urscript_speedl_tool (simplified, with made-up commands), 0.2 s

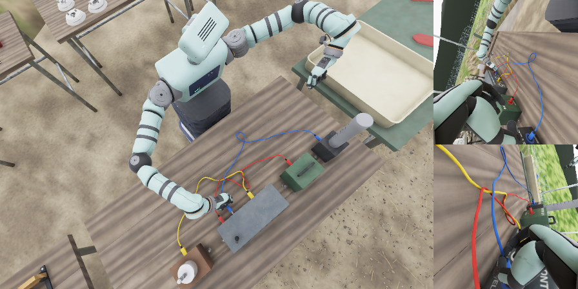R -37 898 48, 30 89 -35, 76 0 65, 0, tips 15 29 91, 16 44 92, 6 37 56. L 342 690 504, 21 94 -27, 79 0 62, 19, tips 13 -17 90, 14 -61 92, 5 -37 62. Base. Camera 944, -9 93 35, 100 10 0

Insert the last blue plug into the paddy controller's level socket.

right: speedl(in_tool([-0.022, -0.003, 0.015, 0.00, 0.00, 0.00]), a=5)
right: rq_move(253)
right: set_thumb([0.003, 0.010, -0.004])
right: set_index([0.000, 0.000, 0.000])
right: set_middle([0.000, 0.005, -0.006])
left: speedl(in_tool([0.000, 0.000, 0.000, 0.00, 0.00, 0.00]), a=5)
left: rq_move(194)
left: set_thumb([0.000, 0.000, 0.000])
left: set_index([0.000, 0.000, 0.000])
left: set_middle([0.000, 0.000, 0.000])
set_base([0.000, 0.000, 0.00])
